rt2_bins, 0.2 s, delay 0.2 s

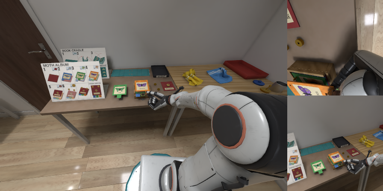R 574 157 68, 59 81 3, 3 2 -100, 0, tips 21 55 176, 23 74 178, 9 64 89, -15 60 80, -31 59 72. Base. Camera 22 161 594, 71 4 -70, 6 -100 0

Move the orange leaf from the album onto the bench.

0 128 128 129 128 128 128 255 128 128 128 128 128 128 128 128 128 128 128 128 128 128 128 128 128 128
